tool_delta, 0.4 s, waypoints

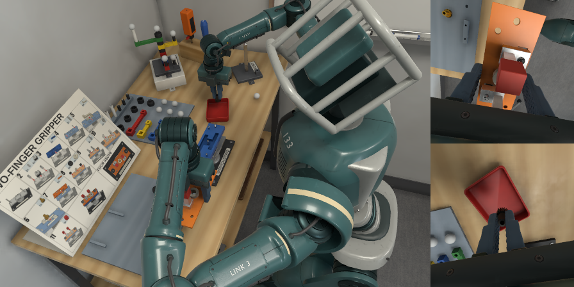R -79 840 974, 0 100 0, 94 0 -35, 11. L -122 683 449, -1 100 0, 94 0 -35, 57. Base. Camera 931, -8 75 66, 99 10 0

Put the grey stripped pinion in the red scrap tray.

R500500519500500500496 L500500499500500500490
